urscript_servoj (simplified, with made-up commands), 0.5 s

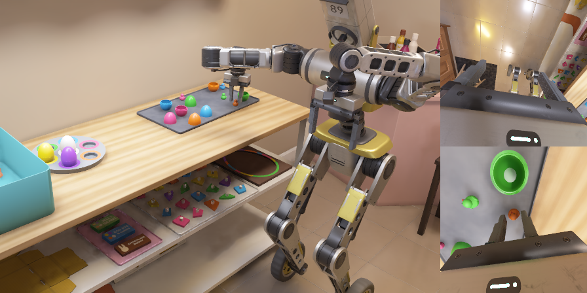R joints 85 50 107 112 98 78 -5, -36 -562 36, 0 0 -100, -38 92 0, 32. L joints 131 34 -117 72 -58 98 -147, 499 235 328, 0 0 -100, 0 -100 0, 110. Torso joints 333. Base. Camera 1538 805 882, -65 -60 -46, -69 72 5
right: servoj([1.4920, 0.8667, 1.8729, 1.9558, 1.7102, 1.3679, -0.0944])
right: rq_move(182)
left: servoj([2.2787, 0.5922, -2.0477, 1.2615, -1.0149, 1.7106, -2.5736])
left: rq_move(0)
set_torso([0.333])
set_base([0.000, 0.000, 0.0000])

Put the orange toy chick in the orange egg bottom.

right: servoj([1.4925, 0.8664, 1.8710, 1.9564, 1.7095, 1.3693, -0.0943])
right: rq_move(226)
